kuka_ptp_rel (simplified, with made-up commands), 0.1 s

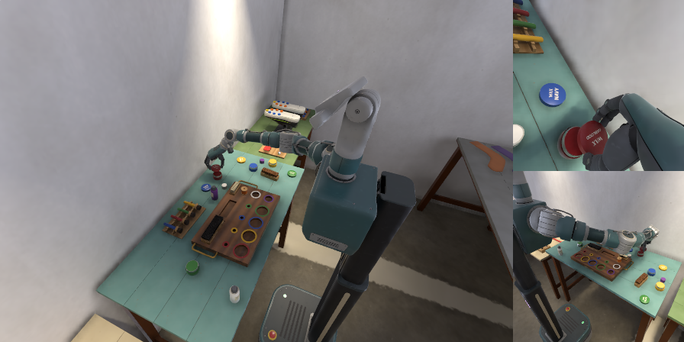R joints 60 43 -61 45 94 -49 -43, 689 -352 870, 1 0 -100, 87 50 1, 47, tips 14 14 124, 24 76 125, 6 77 125, -10 43 56, -22 42 51. Torso joints 752. Base. Camera 84 564 1754, 28 -71 -64, -92 -39 3

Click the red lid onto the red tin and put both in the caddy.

PTP_REL {A1 -1.36, A2 1.05, A3 -0.21, A4 2.82, A5 -0.63, A6 1.18, A7 1.78}
GRIP(32.6)
